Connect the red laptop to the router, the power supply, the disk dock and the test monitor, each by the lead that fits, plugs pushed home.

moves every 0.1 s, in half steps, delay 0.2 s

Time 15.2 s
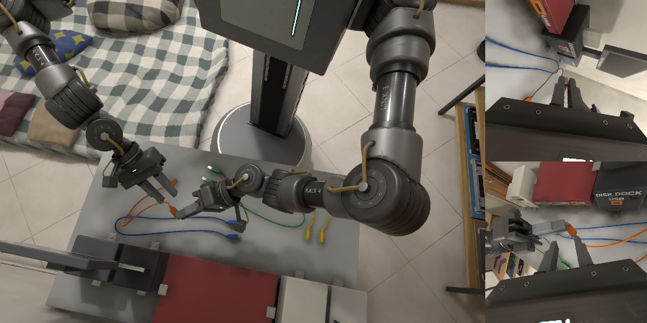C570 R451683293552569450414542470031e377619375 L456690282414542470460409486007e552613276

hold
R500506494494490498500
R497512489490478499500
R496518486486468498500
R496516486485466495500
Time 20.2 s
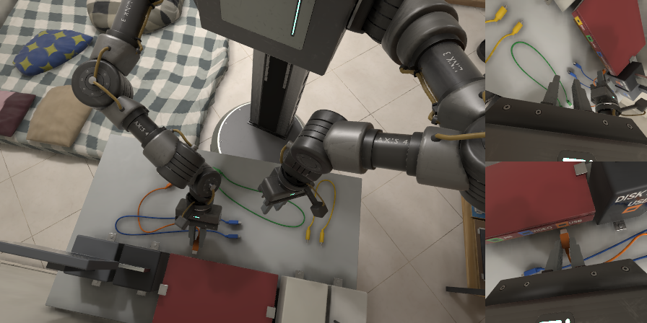C570 R466711267487576436402499519015e422637342 L514682285474593473412466469024e575581279

hold
R499496496501500498500
R498496493
R497496489
R499498489
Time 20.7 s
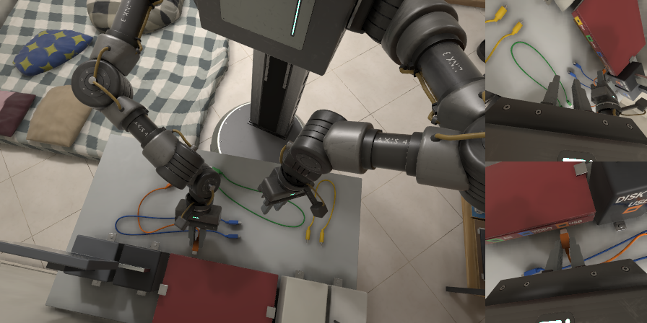C570 R465711266488576437402500518015e422637342 L514682285474593473412466469024e575581279

R499498489
R499500489
R498500487
R497500482
R495502475496500501500
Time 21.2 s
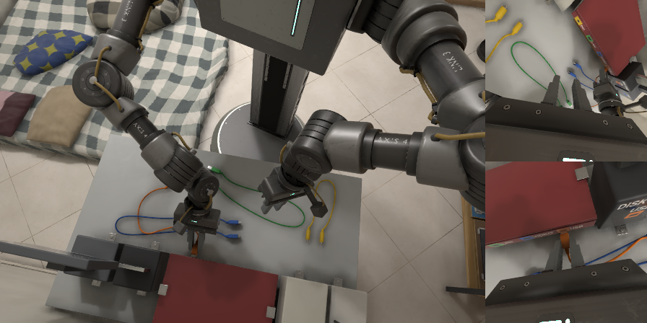C570 R465710264488577437402500519015e423636342 L514682286474593472412466469024e575581279

R493502470
R494500473
hold
R497500491498500499500
R499500502500500500500
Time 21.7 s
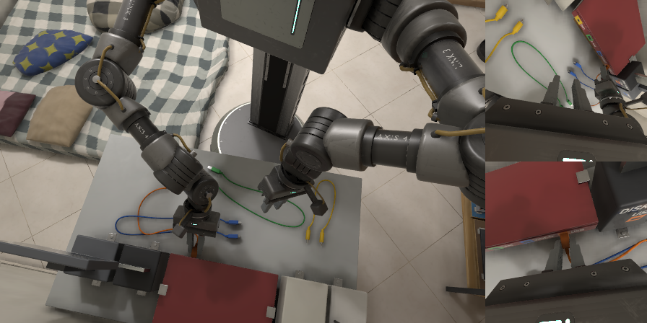C570 R465711262488577437402500519015e424636341 L514681286474592472412466469024e575581279

R499500504
hold
hold
hold
hold
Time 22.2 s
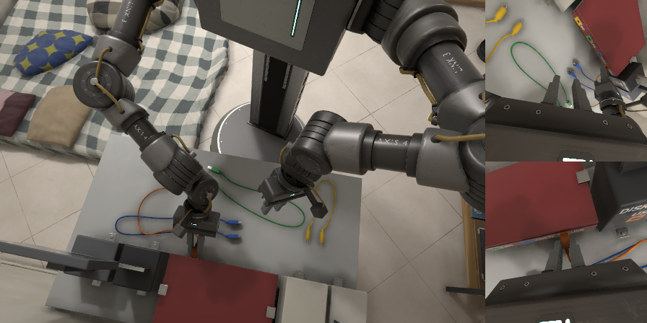C570 R465711262488577437402500518015e423636341 L514682285474593473412466468024e575581279

R501500503500500500515
hold
hold
hold
hold
